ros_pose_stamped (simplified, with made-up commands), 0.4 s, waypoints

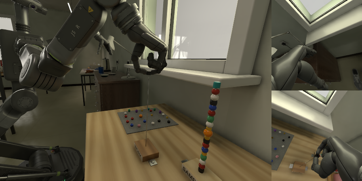R 271 -768 269, 8 11 -99, 81 -58 0, 3, tips 18 33 106, 18 58 108, 7 44 67, -10 42 60, -22 40 55. L 496 -86 363, 0 0 -100, -100 0 0, 96, tips 15 12 123, 21 -106 124, 4 -106 125, -13 -107 122, -28 -104 102. Camera -2 -1010 315, 65 72 -25, 74 -67 2
right_pose: {position: {x: 0.2710, y: -0.7680, z: 0.2690}, orientation: {x: -0.888, y: -0.455, z: -0.061, w: 0.032}}
right_gripper: {position: 0.0029}
right_thumb: {thumb_x: 0.0182, thumb_y: 0.0330, thumb_z: 0.1064}
right_index: {index_x: 0.0182, index_y: 0.0582, index_z: 0.1084}
right_middle: {middle_x: 0.0066, middle_y: 0.0436, middle_z: 0.0675}
right_ring: {ring_x: -0.0097, ring_y: 0.0420, ring_z: 0.0600}
right_little: {little_x: -0.0218, little_y: 0.0402, little_z: 0.0548}
left_pose: {position: {x: 0.4960, y: -0.0860, z: 0.3626}, orientation: {x: -0.707, y: 0.707, z: 0.001, w: 0.000}}
left_gripper: {position: 0.0960}
left_thumb: {thumb_x: 0.0151, thumb_y: 0.0120, thumb_z: 0.1231}
left_index: {index_x: 0.0211, index_y: -0.1057, index_z: 0.1242}
left_middle: {middle_x: 0.0040, middle_y: -0.1062, middle_z: 0.1253}
left_ring: {ring_x: -0.0125, ring_y: -0.1069, ring_z: 0.1216}
left_little: {little_x: -0.0281, little_y: -0.1044, little_z: 0.1022}

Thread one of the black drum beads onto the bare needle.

right_pose: {position: {x: 0.2705, y: -0.7694, z: 0.2604}, orientation: {x: -0.888, y: -0.454, z: -0.061, w: 0.032}}
right_gripper: {position: 0.0003}
right_thumb: {thumb_x: 0.0172, thumb_y: 0.0342, thumb_z: 0.1060}
right_index: {index_x: 0.0193, index_y: 0.0552, index_z: 0.1071}
right_middle: {middle_x: 0.0066, middle_y: 0.0437, middle_z: 0.0677}
right_ring: {ring_x: -0.0097, ring_y: 0.0421, ring_z: 0.0595}
right_little: {little_x: -0.0216, little_y: 0.0402, little_z: 0.0549}
left_pose: {position: {x: 0.4959, y: -0.0860, z: 0.3627}, orientation: {x: -0.707, y: 0.707, z: 0.001, w: 0.000}}
